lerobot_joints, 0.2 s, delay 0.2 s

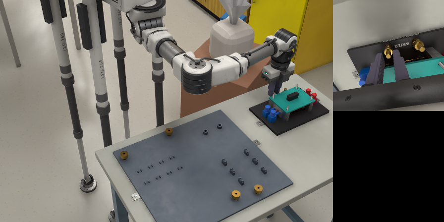R joints 23 93 -89 107 93 -90 -81, 658 245 53, 0 0 -100, 26 97 0, 18. Torso joints 659. Base. Camera 1258 -885 1038, -54 52 -66, 70 72 0
{"j1.pos": 23.2, "j2.pos": 93.1, "j3.pos": -88.6, "j4.pos": 107.0, "j5.pos": 93.4, "j6.pos": -90.5, "j7.pos": -81.3, "grip.pos": 17, "t1.pos": 658.8, "forward.pos": 0.0, "left.pos": 0.0, "turn_left.pos": 0.0}

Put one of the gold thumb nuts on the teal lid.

{"j1.pos": 32.3, "j2.pos": 96.3, "j3.pos": -83.0, "j4.pos": 113.9, "j5.pos": 98.7, "j6.pos": -93.9, "j7.pos": -84.2, "grip.pos": 35, "t1.pos": 657.7, "forward.pos": -0.1, "left.pos": 0.0, "turn_left.pos": 0.0}
